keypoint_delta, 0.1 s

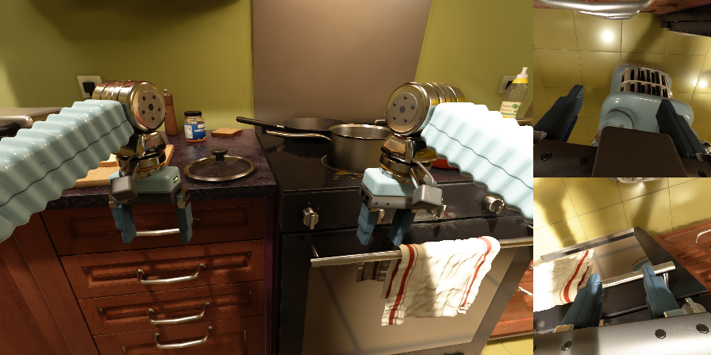R 203 265 359, -6 100 7, -100 -6 -5, 50. L -197 263 362, 0 100 0, 100 0 -1, 94. Camera 1141, 0 39 92, 100 0 0

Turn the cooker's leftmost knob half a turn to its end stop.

R504504490461498529493491522 L500500500500500500500500500
